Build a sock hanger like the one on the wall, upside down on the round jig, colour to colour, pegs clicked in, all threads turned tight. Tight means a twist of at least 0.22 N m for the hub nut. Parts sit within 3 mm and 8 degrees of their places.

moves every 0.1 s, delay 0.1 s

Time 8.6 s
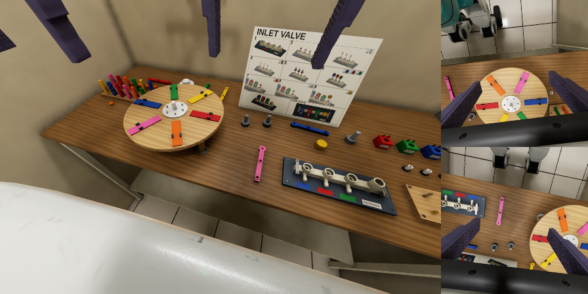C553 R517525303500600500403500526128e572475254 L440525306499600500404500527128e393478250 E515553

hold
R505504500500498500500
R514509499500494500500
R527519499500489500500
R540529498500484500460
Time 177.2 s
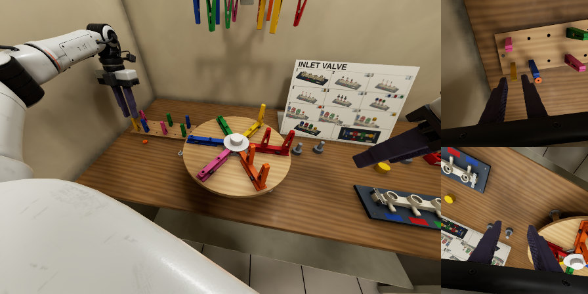C546 R576558293508593537401513490050e617498209 L409593378497598483598500482027e403530315 E528546

L500521500
L500520500
L500516500
L500509500
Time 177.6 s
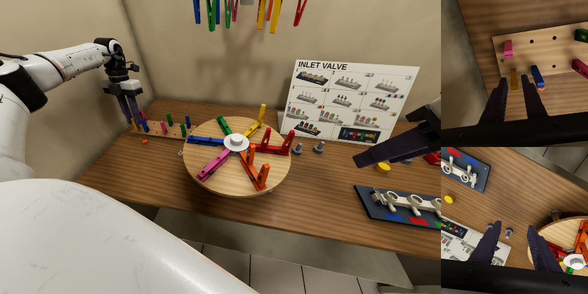C546 R576558292508593537401513490050e617498209 L409602378497598483598500482027e402533315 E528546

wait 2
L500499500500500500473
hold
L500500500
hold
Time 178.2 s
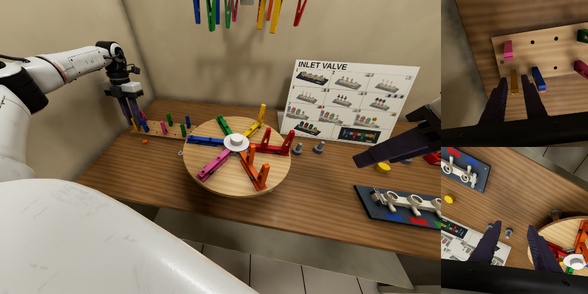C546 R576558292508593537401513490050e617498209 L409603378497598483598500482019e402534315 E528546

hold
hold
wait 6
L499489499
L500475499500501500500
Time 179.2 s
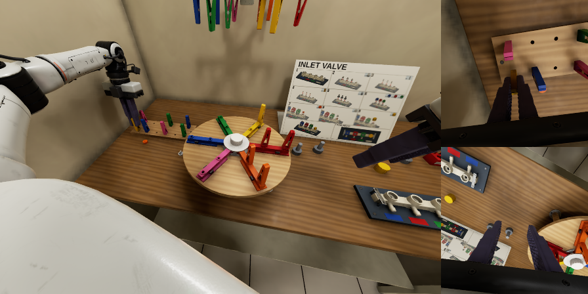C546 R576558292508593537401513490050e617498209 L409603378497598483598500482011e402534315 E528546

L504457498500503500500e502483499
L508444495500508500500e503478500
L519443489500519501500e501481498
L531451483499530501500e500483495
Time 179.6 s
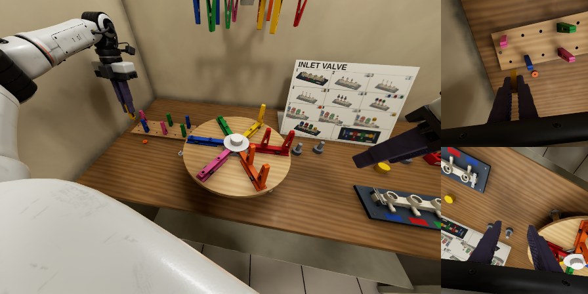C546 R576558293508593537401513490050e617498209 L412582376496599484596500472011e402528314 E528546

L540466478499539501500
L546481476499545500500
L547493475499547500500
L549499475498547499500
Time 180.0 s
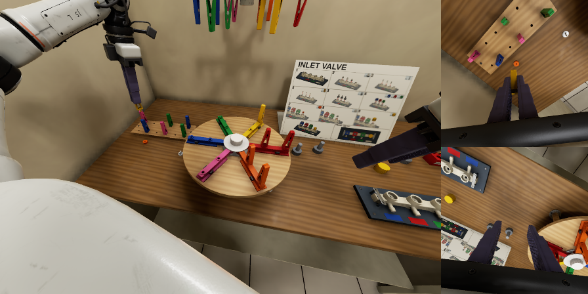C546 R576558292508593537401513490050e617498209 L430569367485598490562502421011e401523312 E528546

L550500477498546499500
L551501480499547499500
L552501482499547499500e514491507
L553501484499547500500
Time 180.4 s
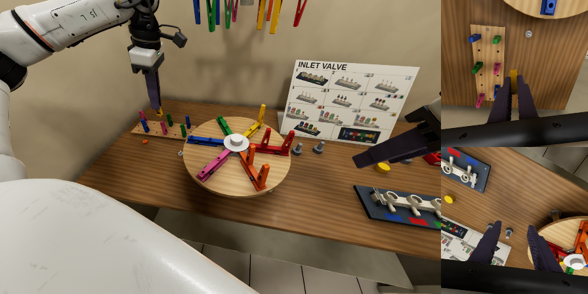C546 R576558292508593537401513490050e617498209 L452569357482598502494501400011e404522314 E528546

L555500486499547500500
L555500488499546499500
L555500490499546499500
L556500493500547499500e529492510
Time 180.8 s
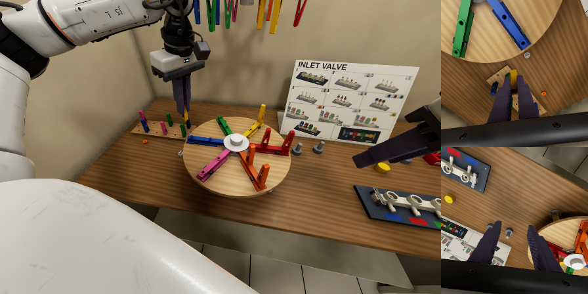C546 R576558292508593537401513490050e617498209 L476569352487598512430500428011e414518318 E528546

L557500495500547500500
L558499496500547500500
L558499497500547499500
L558499497500547499500
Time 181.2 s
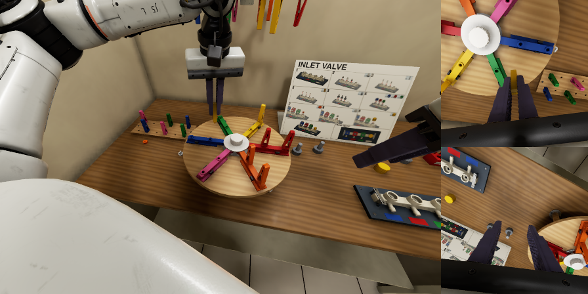C546 R576558292508593537401513490050e617498209 L501568349498598517400499493011e428515323 E528546

L557499497500546499500
L554501497500543500500e535500503
L540506499501532500500
L525509501501519499500
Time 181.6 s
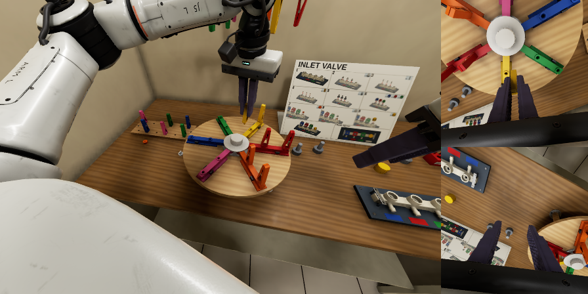C546 R576558292508593537401513490050e617498209 L525569348509599514417500556011e445515326 E528546

L511507502500509499500
hold
hold
hold
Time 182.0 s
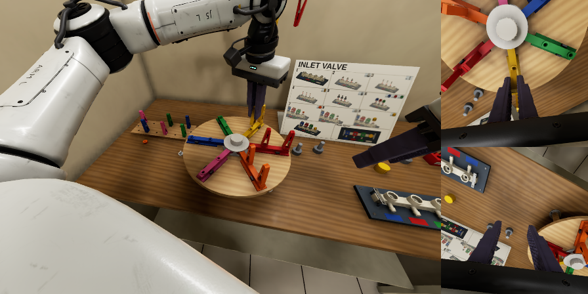C546 R576558292508593537401513490050e617498209 L530571348512598513424500565011e449517326 E528546

hold
L498506499
L497512499500499500500
L498514499
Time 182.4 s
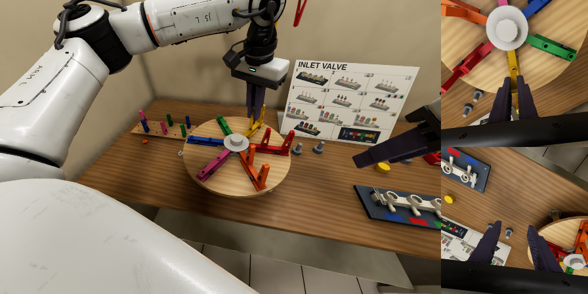C546 R576558293508593537401513490050e617498209 L529573348511598513424500565011e449517326 E528546

L499512500
L499514500
L499516500
L499515500
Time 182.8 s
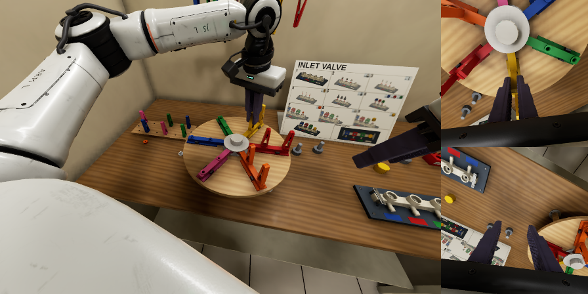C546 R576558293508593537401513490050e618498210 L529576348512598514424500565011e448520327 E528546

L499512500
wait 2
L499506500
L499500500
L499499500
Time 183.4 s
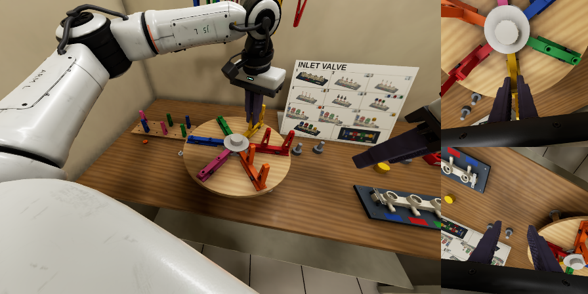C546 R576558292508593537401513490050e617498209 L529576348512598514424500565011e447520327 E528546

hold
hold
hold
L500499500500500501516
hold
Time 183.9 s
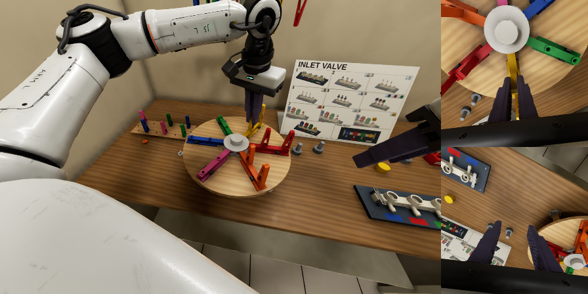C546 R576558292508593537401513490050e617498209 L529576348512598513424500565011e448520327 E528546

hold
hold
hold
hold
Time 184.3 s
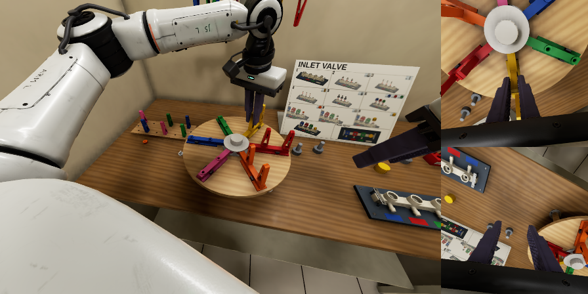C546 R576558292508593537401513490050e617498209 L529576348511598513424500565025e448519327 E528546

hold
hold
L499494499
L498488498
L498484498
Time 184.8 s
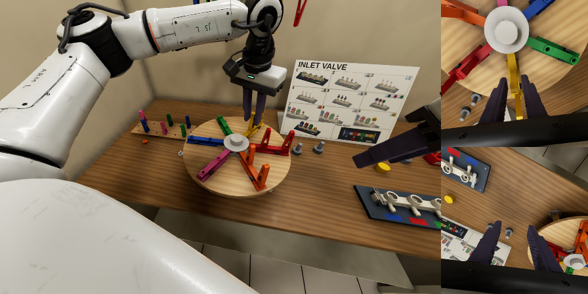C546 R576558292508593537401513490050e617498209 L529575348511598513424500565027e448519327 E528546

L498484498
L498484497
L498484497
L496486499500500499500
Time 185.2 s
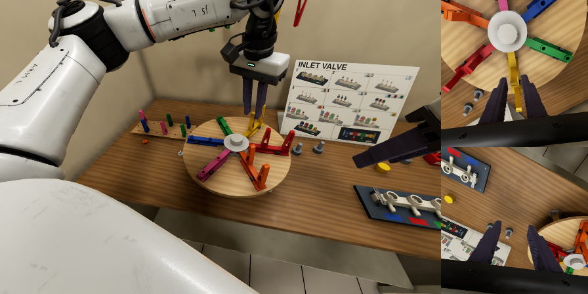C546 R576558292508593537401513490050e617498209 L528568347511598513424500565027e448516326 E528546

L492490501501499499500
L487496504502497499500
L482502507502495498500
L470507511503493497500
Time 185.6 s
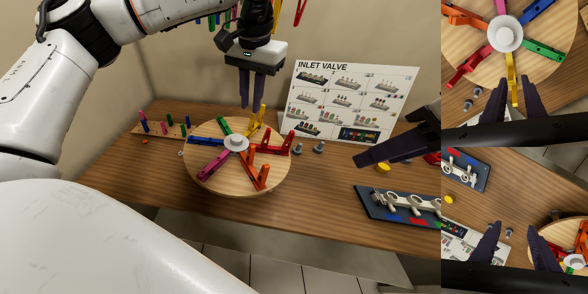C546 R576558292508593537401513490050e617498209 L524564347512598515422500563027e444515325 E528546

L458511516505490497500e455507495
L449512520507488496500
L444513521508487495500
L442514522508486496500
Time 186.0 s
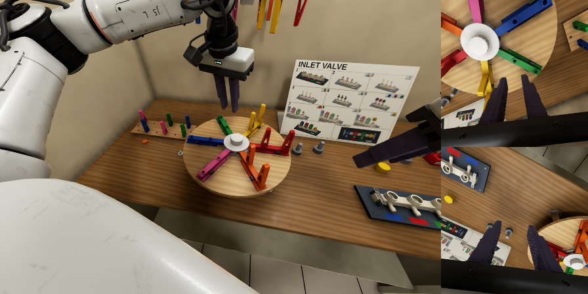C546 R576558292508593537401512490050e617498209 L507567354515596525414500551027e425518323 E528546

L441514522508486497500
L442515522508486497500
L443517521508486497500
L449527519507488498500
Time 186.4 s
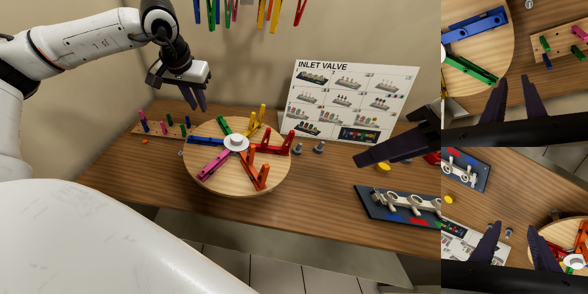C546 R576558293508593537401512490050e618498209 L481574364514591540405500532027e402527314 E528546

L460536515506491499500
L477534509503495500500
L492525503501498501500
L499513500
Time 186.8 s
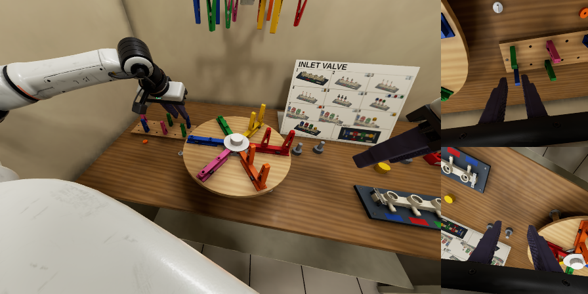C546 R576558292508593537401513490050e618498209 L464587370510587549402501519027e390535305 E528546

hold
hold
L501500500
L501501500
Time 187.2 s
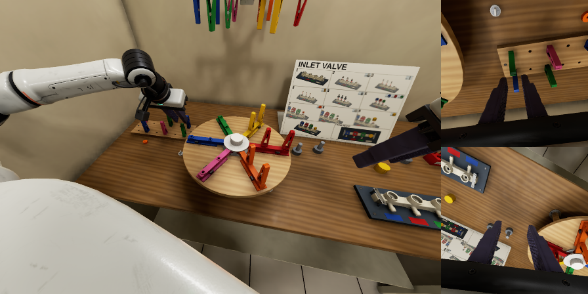C546 R576558292508593537401513490050e617498209 L463591370509587549402500518027e390536304 E528546

L500507501
L500513501
L500518501e499500499
L500521500e498501499
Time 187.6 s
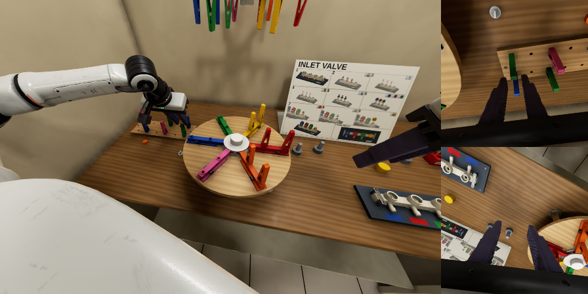C546 R576558292508593537401513490050e617498209 L464595370509587549402500518027e390537305 E528546

L500519500e500502500
L500516500
L500508501
hold
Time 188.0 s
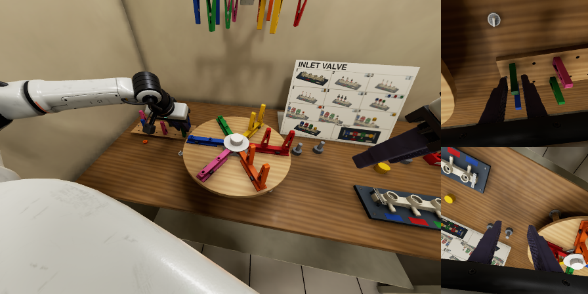C546 R576558292508593537401513490050e617498209 L464603371509587549402500518027e390537305 E528546

hold
L500500500500500500473
hold
hold
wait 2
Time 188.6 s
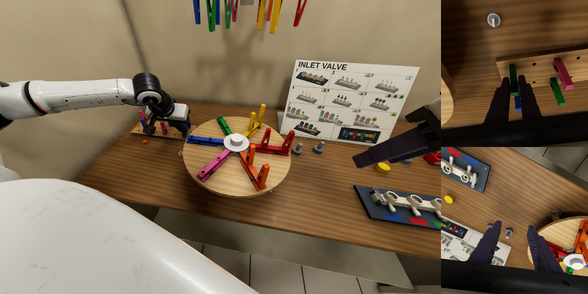C546 R576558292508593537401513490050e617498209 L464603371509587549402500518012e390537305 E528546

hold
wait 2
L500489500
L501476500
L506459499500498500500
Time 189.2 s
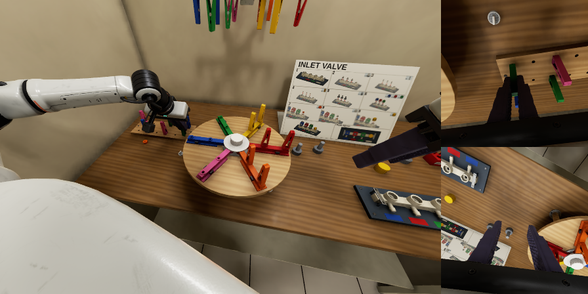C546 R576558292508593537401513490050e618498209 L464599371509587549402500518011e390537305 E528546

L513448499500495500500
L525447499499490500500
L537453498500485500500e544471532
L548462497500481500500
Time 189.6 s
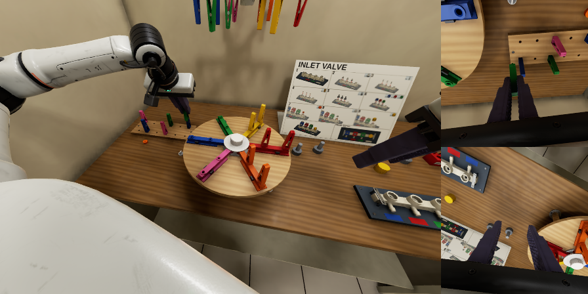C546 R576558292508593537401513490050e618498209 L472578370504587550400501507011e397532310 E528546

L553471497500479500500
L556481496500478500500
L554490496501480500500
L536505497501487500500
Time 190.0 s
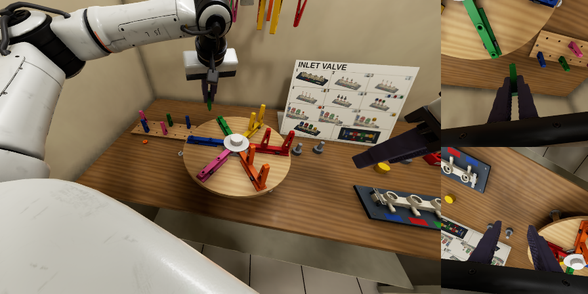C546 R576558292508593537401513490050e617498209 L495567369487587548403500475011e426519324 E528546

L516516499501495500500
L503513500
L500505500500500499500
hold
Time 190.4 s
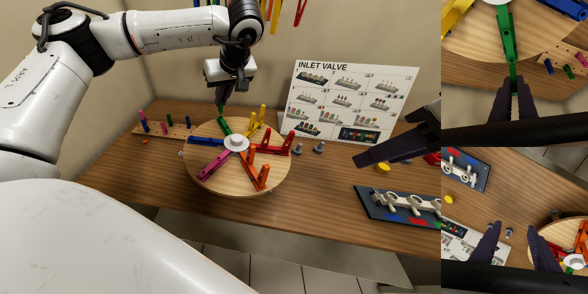C546 R576558292508593537401513490050e618498209 L502571368483586547406500466011e440519326 E528546

hold
L500506500
L501511500
L501513500
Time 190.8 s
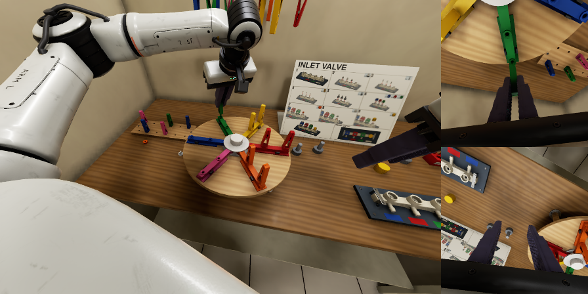C546 R576558292508593537401513490050e618498209 L502573368483587547406500466011e439519327 E528546

L500512500
L500513500
L500514500
L500513500
